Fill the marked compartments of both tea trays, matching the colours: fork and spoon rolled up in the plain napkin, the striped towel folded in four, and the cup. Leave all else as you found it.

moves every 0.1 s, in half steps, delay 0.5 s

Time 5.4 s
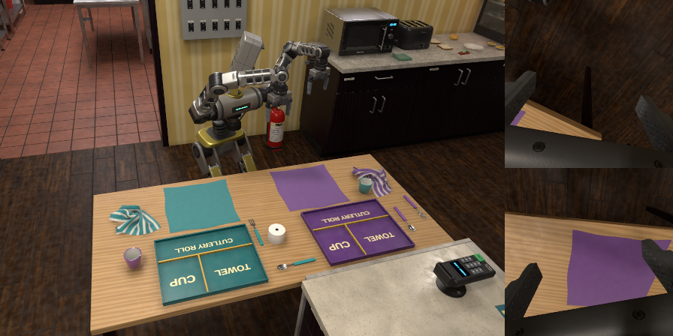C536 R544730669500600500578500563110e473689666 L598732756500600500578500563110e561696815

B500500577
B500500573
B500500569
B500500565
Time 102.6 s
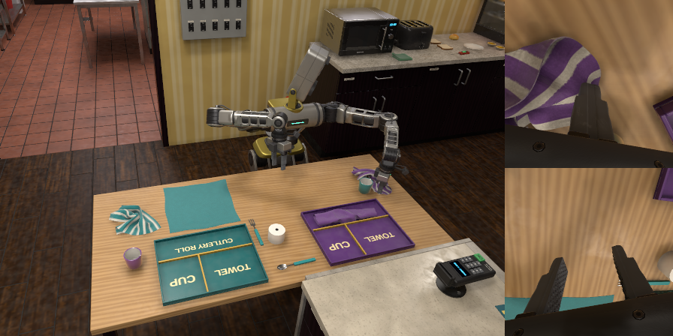C536 R539759604505598483559484421051e468715634 L664799613500600499453500412000e681741683

L499474498
L499472498500500500520
L499472498
L499472498500500500521
L498472497
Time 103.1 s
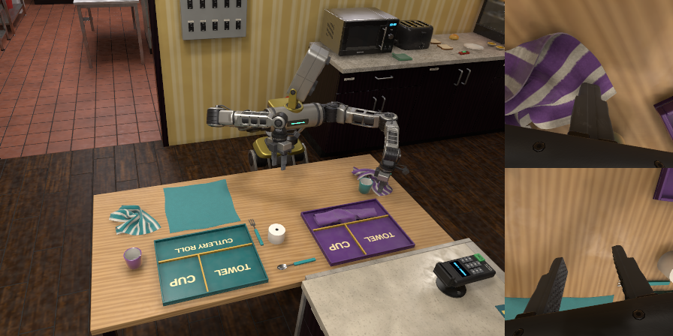C536 R539759604505598483559484421051e468715634 L664797613500600500453501412011e681740683

L498474497500500500504
L499482498
L500488500
hold
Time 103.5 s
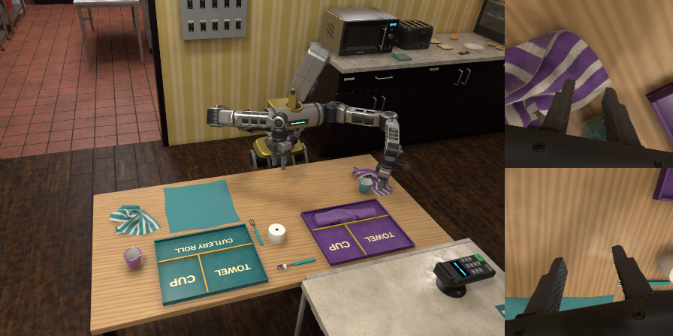C536 R539759604505598483559484421051e468715634 L664791613501600500453501412052e681738683

hold
hold
L501504502
L502510503
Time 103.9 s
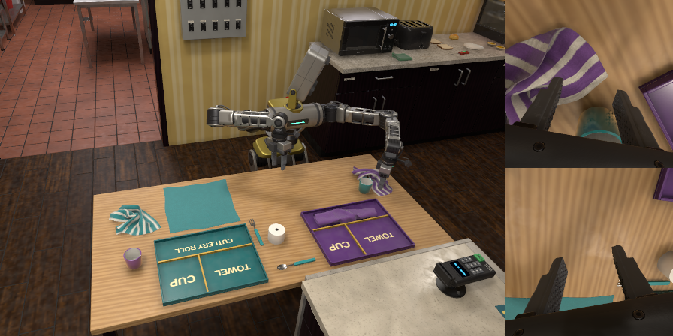C536 R539759604505598483559484421051e468715634 L664786612500600500453501412056e680737682

L506518506
L507522508
L507526508
L507528508e506504510
L507528508
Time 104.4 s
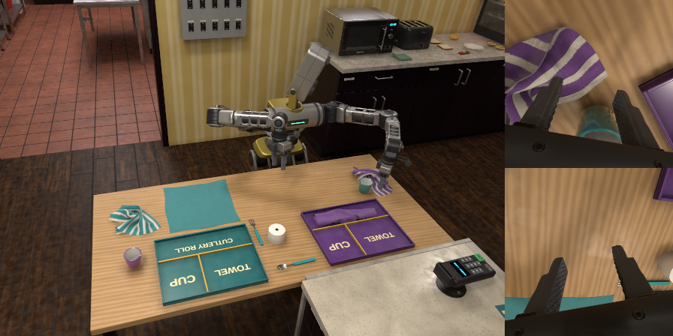C536 R539759604505598483559484421051e468715634 L664787613501600500453501412056e680737683

L505524504
L501522502
L500518500
L500512500
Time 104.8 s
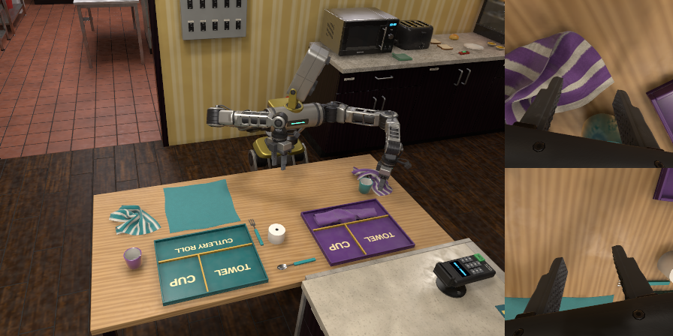C536 R539759604505598483559484421051e468715634 L665792614501600501453501412056e682739685

L500508500
L500504500
hold
hold
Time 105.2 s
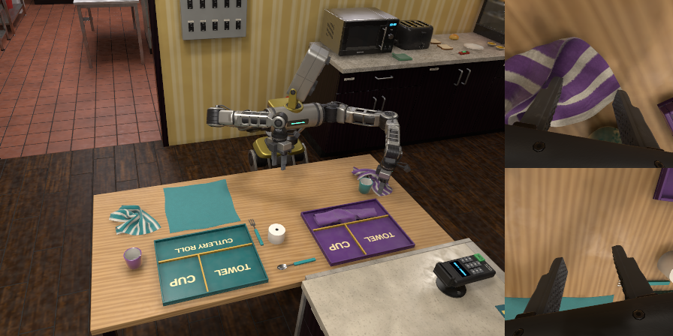C536 R539759604505598483559484421051e468715634 L666797615501600500453501412056e682741685

hold
hold
L500502500
L500504500
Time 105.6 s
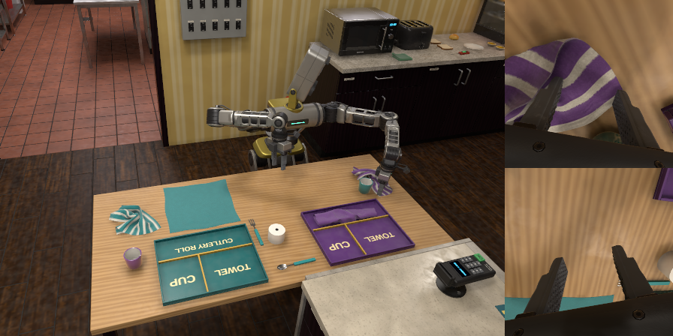C536 R539759604505598483559484421051e468715634 L666798615501600501453501412056e682741685

L500506500
L500506500
L500508500
L500508500500500500495
hold
L501508502502500499497
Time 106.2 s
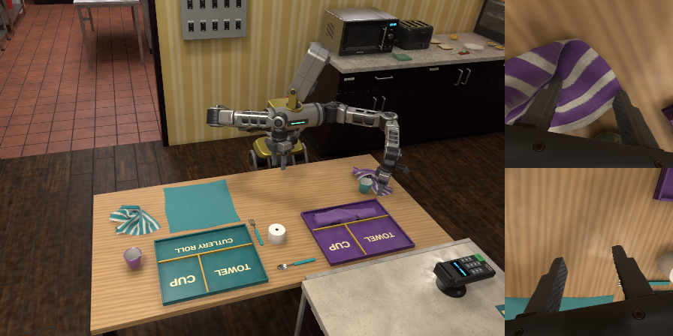C536 R539759604505598483559484421051e468715634 L666799615501600500453500412056e682741685

hold
L501508502502500499495
hold
L501506502502500499495
hold
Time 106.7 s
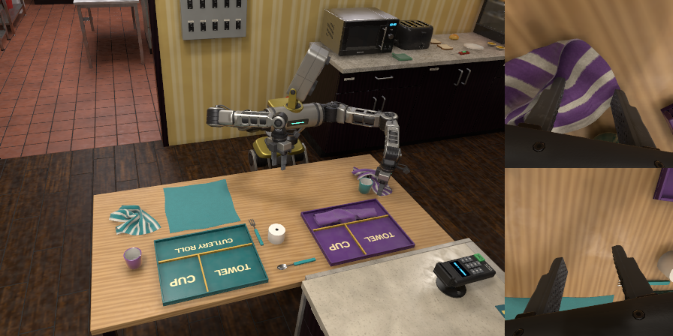C536 R539759604505598483559484421051e468715634 L666799615501600500453500412048e682741685

L501508502501500502497
hold
L501508502502500499495
hold
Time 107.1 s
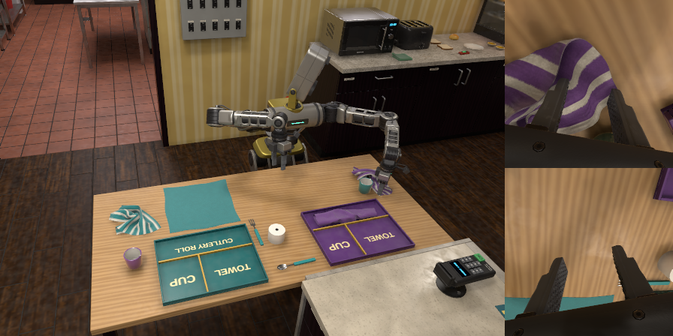C536 R539759604505598483559484421051e468715634 L666799615501600500453500412039e682741685

L501508502502500499495
hold
L501508502503500501497
hold
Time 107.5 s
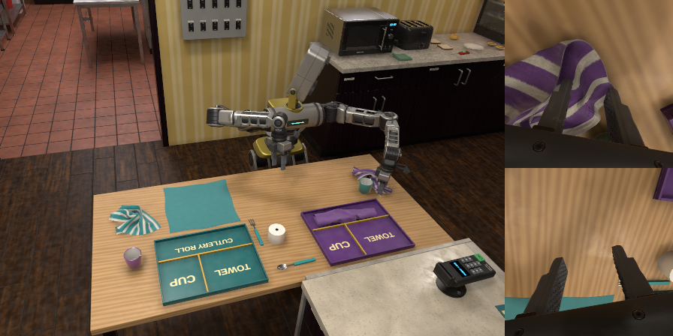C536 R539759604505598483559484421051e468715634 L666799615500600499453500412031e682741685

L501508502500500500495
hold
hold
hold
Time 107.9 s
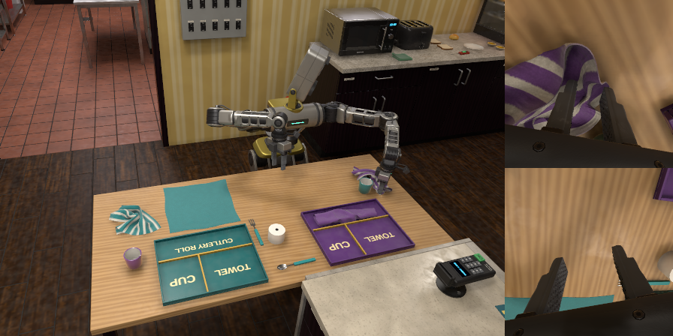C536 R539759604505598483559484421051e468715634 L666799615501600500453500412024e682741685

hold
hold
hold
hold
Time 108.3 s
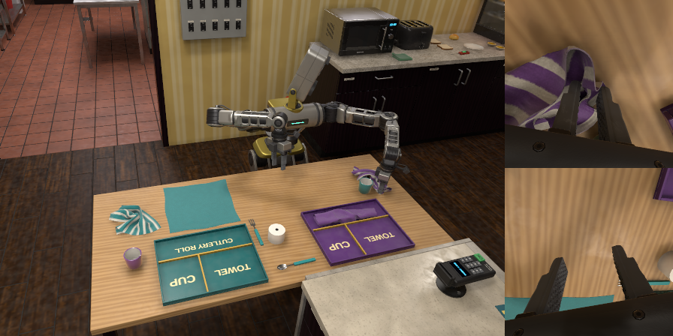C536 R539759604505598483559484421051e468715634 L666799615501600499453500412019e682741685

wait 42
L501508502502500499495
hold
L501508502503500501497
hold
L501508502502500499496
hold
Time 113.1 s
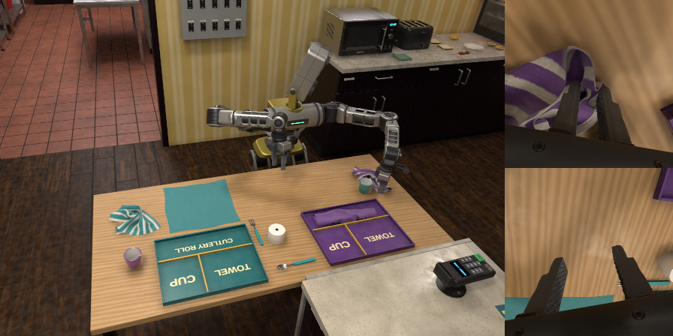C536 R539759604505598483559484421051e468715634 L666799615501600499453500412019e682741685

L501508502500500500497
hold
L501508502503500501497
hold
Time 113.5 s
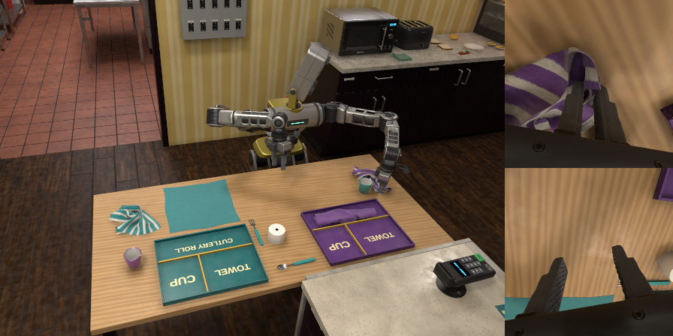C536 R539759604505598483559484421051e468715634 L666799615501600500453500412008e682741685

L501510502
L501510502500500500504
L501508502
hold
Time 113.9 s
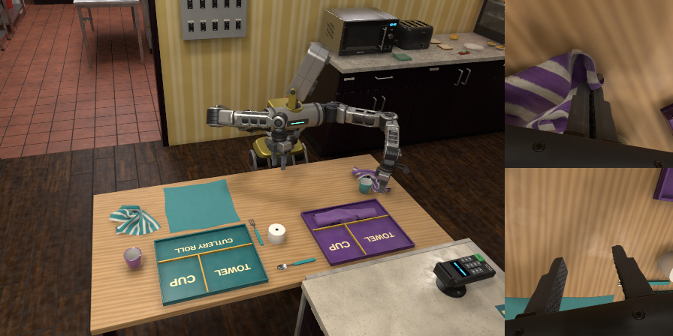C536 R539759604505598483559484421051e468715634 L666799615501600500453500412002e682741685

hold
hold
hold
L503502505502498499500
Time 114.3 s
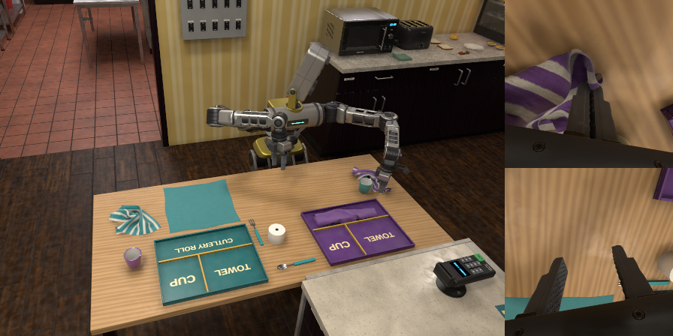C536 R539759604505598483559484421051e468715634 L666799615500600500453500412002e682741685

L504494507502496499500
L506478510500494500500
L506462515500492500500
L505454518500490500500
L504454516501490502500
L507454517501490502500
L506454519500490500500
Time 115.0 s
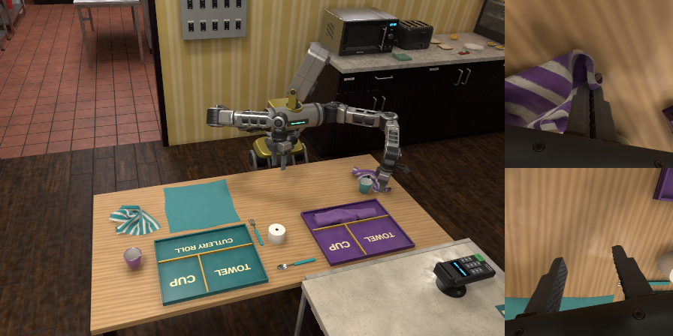C536 R539759603505598483559484421051e468715634 L667798616501600500455501411002e683741686

L504452519500488500500
L504448519501488502500e501478511
L503442521501486506500e502476515
L499436523500482512500e503480517
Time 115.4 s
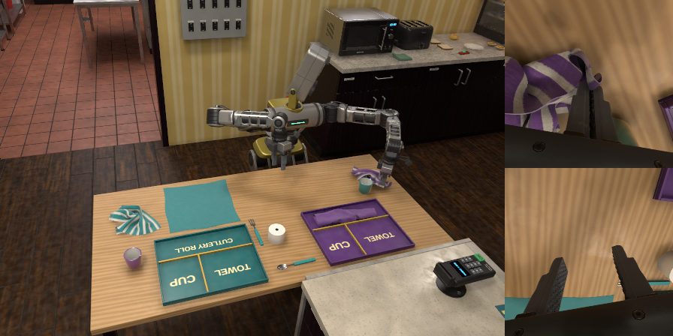C536 R539759604505598483559484421051e468715634 L668788620500600500461500408002e684738690

L496432525499482514500e503482517
L494426526499480514500
L492426527499480514500
L492426527499480514500
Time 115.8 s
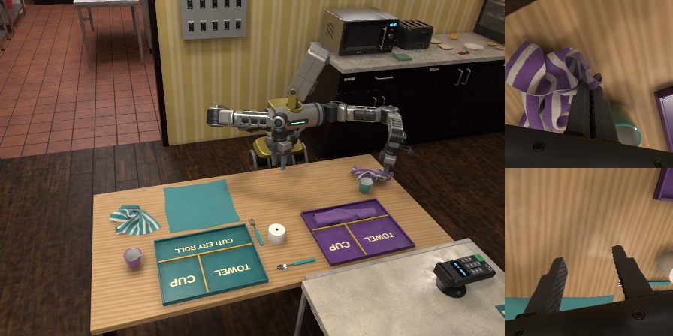C536 R539759603505598483559484421051e468715634 L669777624499600500469500405002e685734694

L494426526500480516500
L494424526500480516500
L489426525498482517500e496476514
L482426521499482519500
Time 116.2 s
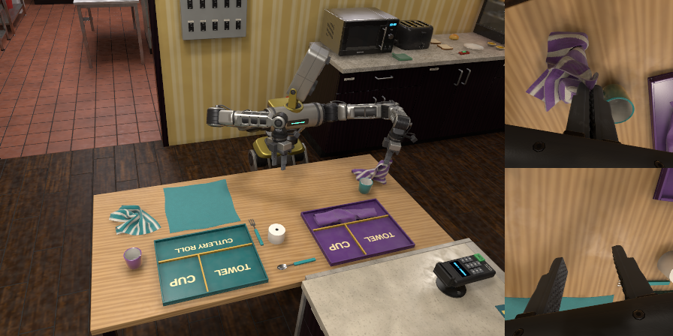C536 R539759604505598483559484421051e468715634 L668761629489599498484496401002e685730698

L474426519500482525500
L466428517500484528500
L464428518501484530500e495478507
L463426516501484530500e493476508
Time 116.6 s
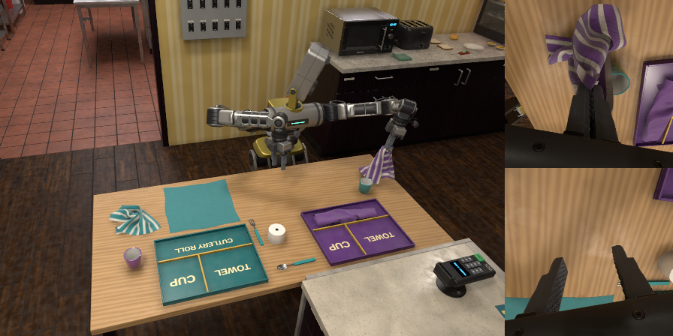C536 R539759603505598483559484421051e468715634 L666743636476597494501494400002e685726701

L462426514499484531500
L461428513499486531500
L457436510500488528500
L450450505499490523500
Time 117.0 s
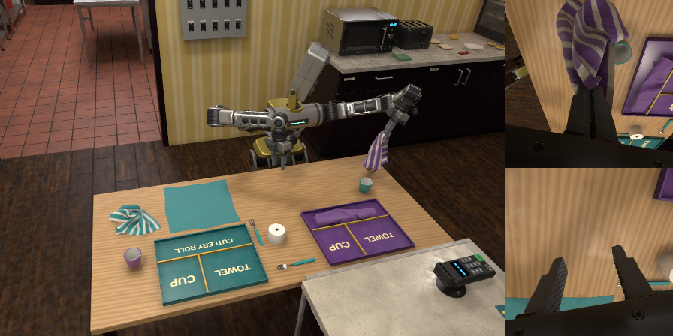C536 R539759603505598483559484421051e468715634 L660729639461592490513495401002e684722702

L443468497498494517500
L437482490498498513500e496494497
L434490484497500511500e495492496
L432492485497500511500
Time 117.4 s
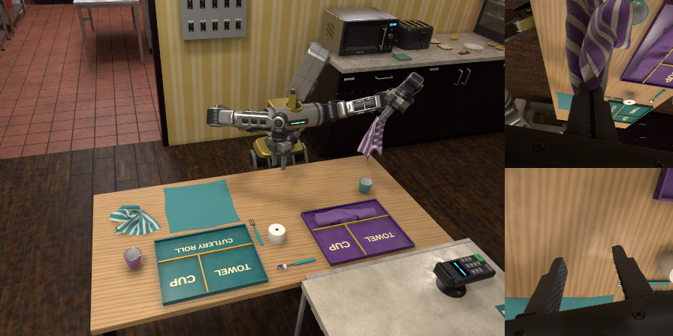C536 R539759604505598483559484421051e468715634 L650711643441579484526499403002e683718703

L432492485497500511500
L432494485497500511500
L435494486496500509500
L440492488498500508500
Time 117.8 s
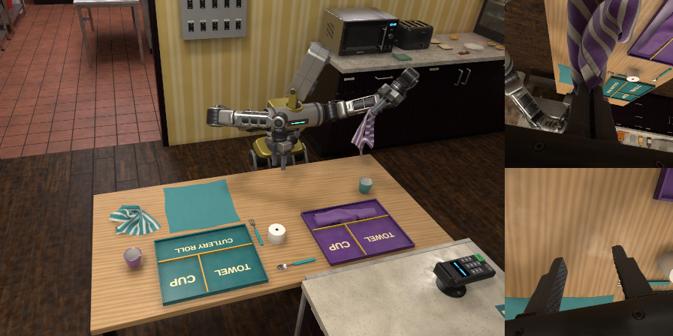C536 R539759604505598483559484421051e468715634 L639706641434573481528501404002e682717702

L456494490499500507500e493492492
L471496493498500505500
L487498498
L497500499
